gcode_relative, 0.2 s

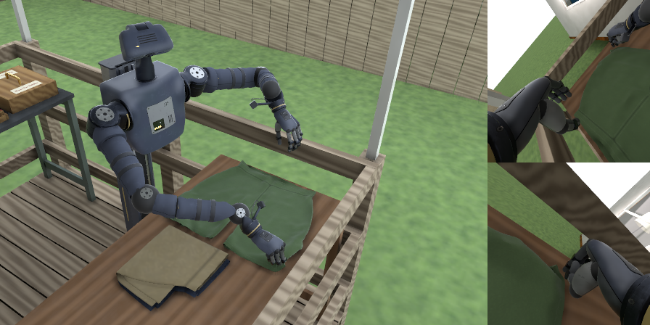R 751 -73 38, 31 3 -95, 95 9 31, 0, tips 21 44 80, 17 47 124, 6 44 75, -10 40 66, -22 38 60. L 516 272 245, 9 -2 -100, -97 25 -9, 50, tips 15 -14 124, 21 -79 125, 4 -80 126, -12 -80 122, -27 -81 109. Base. Camera 1307 -970 1224, -51 63 -59, 77 64 2

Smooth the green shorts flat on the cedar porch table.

T1 G91 G1 X3.1 Y9.0 Z-0.3
